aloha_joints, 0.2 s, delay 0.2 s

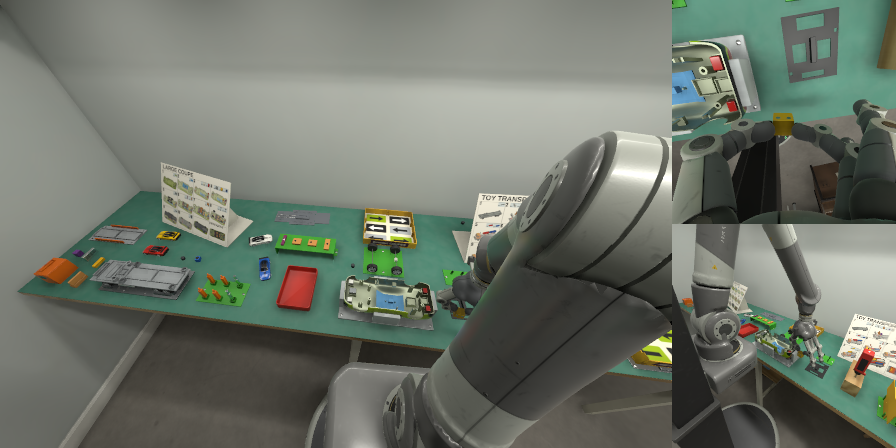R joints 8 7 -25 138 -11 38 62, 348 -200 130, -1 -7 -100, -23 -97 7, 20, tips 0 -24 158, 30 98 175, 0 20 160, -30 96 176. Torso joints 740. Base. Camera 20 163 812, 70 5 -71, 8 -100 0
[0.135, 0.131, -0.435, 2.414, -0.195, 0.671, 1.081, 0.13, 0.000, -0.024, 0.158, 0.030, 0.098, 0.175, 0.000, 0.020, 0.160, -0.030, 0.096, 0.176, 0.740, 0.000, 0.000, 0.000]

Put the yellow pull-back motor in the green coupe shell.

[-0.058, 0.147, -0.304, 2.403, -0.222, 0.675, 1.277, 0.04, 0.000, -0.017, 0.155, 0.030, 0.094, 0.176, 0.000, 0.009, 0.155, -0.030, 0.094, 0.176, 0.740, 0.000, 0.000, 0.000]
